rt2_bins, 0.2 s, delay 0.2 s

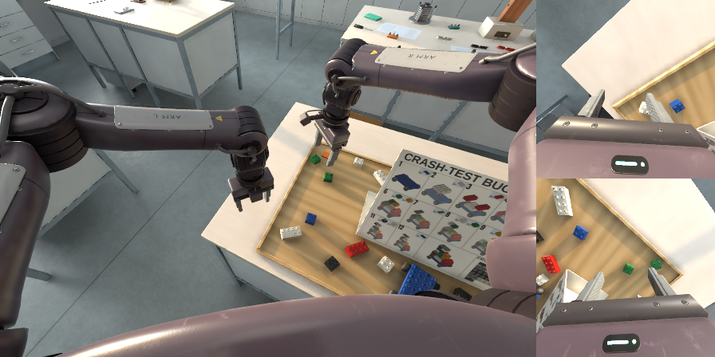R 566 -253 185, -1 1 -100, 99 16 0, 79. L 451 -13 128, 0 0 -100, 24 -97 0, 74. Base. Head -8 54. Camera 130 -11 687, 58 -8 -81, -14 -99 0

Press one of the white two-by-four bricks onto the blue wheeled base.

0 138 95 119 127 128 129 71 128 128 128 128 128 128 84 128 128 128 128 128
